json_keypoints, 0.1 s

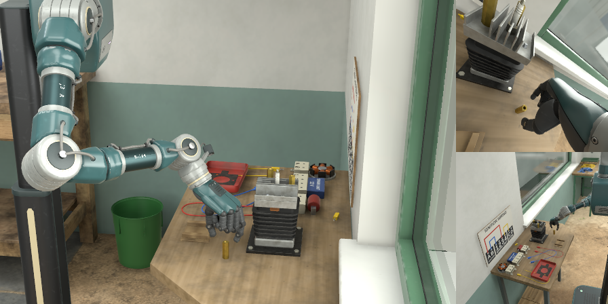R 415 -228 66, 0 0 -100, 92 -40 0, 29, tips 15 16 124, 15 77 125, 6 43 74, -10 40 66, -21 39 60. Base. Camera 475 -1678 829, -3 93 -36, 100 4 0
{"arm": {"points": [414.8, -227.8, 186.1, 392.3, -217.9, 66.0, 437.5, -237.8, 66.1], "thumb": [14.9, 15.8, 124.4], "index": [15.2, 77.2, 125.3], "middle": [6.5, 43.2, 74.0], "ring": [-10.0, 40.2, 65.9], "little": [-21.4, 39.1, 59.7]}, "base": [0.0, 0.0, 0.000]}

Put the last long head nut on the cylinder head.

{"arm": {"points": [414.8, -224.8, 170.3, 398.9, -217.8, 50.3, 431.6, -231.8, 50.4], "thumb": [14.9, 26.5, 124.4], "index": [15.3, 66.5, 125.3], "middle": [6.5, 43.2, 74.1], "ring": [-10.0, 40.2, 65.6], "little": [-21.1, 39.1, 59.4]}}
